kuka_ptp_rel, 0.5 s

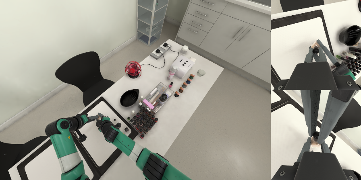R joints -41 35 44 -10 -31 -19, 475 179 75, 62 41 -66, 76 -51 39, 29. L joints 9 27 83 -160 96 -167, 462 192 115, 27 -30 -91, 25 -90 37, 17. Torso joints 286. Base. Camera 261 -18 763, 44 -13 -89, -28 -96 0

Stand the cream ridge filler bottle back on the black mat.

R: PTP_REL {A1 0.06, A2 -0.25, A3 0.25, A4 0.64, A5 0.34, A6 -0.91}
R: GRIP(0.0)
L: PTP_REL {A1 -0.07, A2 0.04, A3 -0.04, A4 -0.01, A5 -0.02, A6 0.06}
L: GRIP(0.1)
